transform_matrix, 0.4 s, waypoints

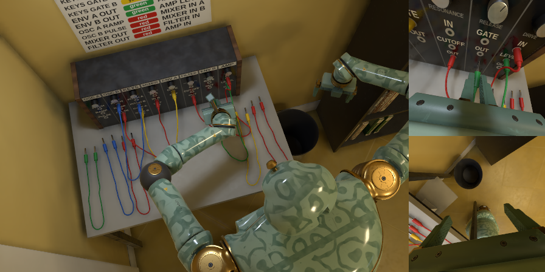R 414 -435 924, 0 -1 -100, -66 -75 1, 110. L 596 -36 936, 74 -20 -64, -24 -97 2, 12. Base. Camera 20 225 2227, 34 -12 -93, -46 -89 -6
right matrix: 0.749 -0.662 -0.003 0.414 -0.662 -0.749 -0.006 -0.435 0.002 0.007 -1.000 0.924; gripper: 0.110
left matrix: 0.629 -0.243 0.739 0.596 -0.141 -0.970 -0.198 -0.036 0.765 0.020 -0.644 0.936; gripper: 0.012
base: 0.000 0.000 0.000

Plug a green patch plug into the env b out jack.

right matrix: 0.749 -0.662 -0.003 0.414 -0.662 -0.749 -0.006 -0.434 0.002 0.007 -1.000 0.924
left matrix: 0.636 -0.243 0.732 0.614 -0.144 -0.970 -0.196 -0.039 0.758 0.019 -0.652 0.936; gripper: 0.000
